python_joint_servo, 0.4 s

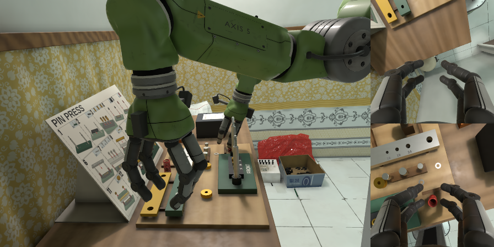R joints -14 -51 62 72 147 78 -80, 394 -161 58, 33 -9 -94, -26 -97 0, 34, tips 18 -25 147, 18 25 146, -18 24 146, -18 -24 146. L joints 25 0 49 63 57 -144 9, 486 387 196, 0 0 -100, -92 39 0, 34, tips 18 25 146, 18 -25 147, -18 -25 146, -18 25 146. Torso joints 821. Base. Camera 393 753 420, 14 -94 -31, -99 -12 -9
right.servo_j([-0.251, -0.893, 1.090, 1.264, 2.566, 1.369, -1.397])
right.gripper.move(0.034)
right.move_thumb(0.018, -0.025, 0.147)
right.move_index(0.018, 0.025, 0.146)
right.move_middle(-0.018, 0.024, 0.146)
right.move_ring(-0.018, -0.024, 0.146)
left.servo_j([0.437, -0.008, 0.850, 1.091, 0.993, -2.509, 0.159])
left.gripper.move(0.034)
left.move_thumb(0.018, 0.025, 0.146)
left.move_index(0.018, -0.025, 0.147)
left.move_middle(-0.018, -0.025, 0.146)
left.move_ring(-0.018, 0.025, 0.146)
torso.move(0.821)
base.move(0.000, 0.000, 0.000)

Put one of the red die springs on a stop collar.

right.servo_j([-0.251, -0.894, 1.090, 1.265, 2.567, 1.367, -1.397])
right.gripper.move(0.023)
right.move_thumb(0.018, -0.019, 0.147)
right.move_index(0.018, 0.020, 0.146)
right.move_middle(-0.018, 0.019, 0.146)
right.move_ring(-0.018, -0.020, 0.146)
left.move_thumb(0.018, 0.025, 0.147)
left.move_ring(-0.018, 0.025, 0.147)
